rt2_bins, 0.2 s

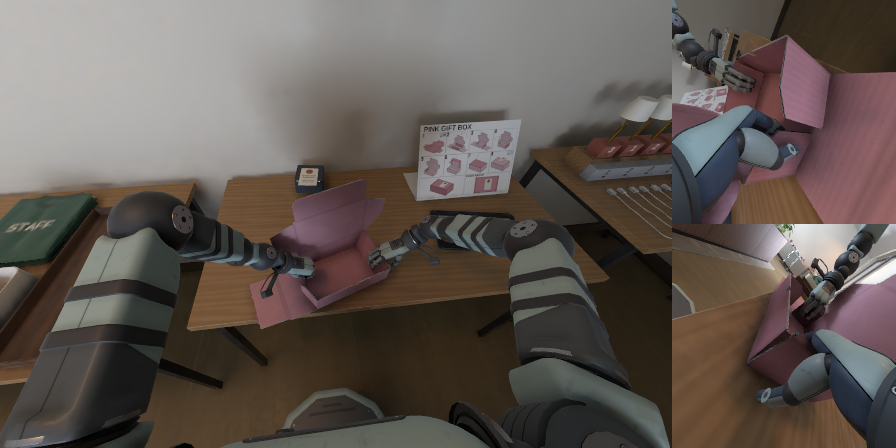R 514 -211 833, -2 18 -98, -5 98 18, 60, tips 12 3 104, 18 75 105, 3 76 105, -11 78 102. L 504 50 835, 23 6 -97, -3 100 5, 0, tips 14 -33 103, 18 -43 104, 7 -41 104, -10 -45 100. Base. Camera 132 -10 1517, 64 -7 -76, -11 -99 0

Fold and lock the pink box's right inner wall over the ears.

0 122 129 128 130 126 101 41 127 126 128 128 130 128 128 129 128 128 130 128 128 128 128 128 128 128 255 128 128 128 128 128 128 128 128 128 128 128 128 128 128 128
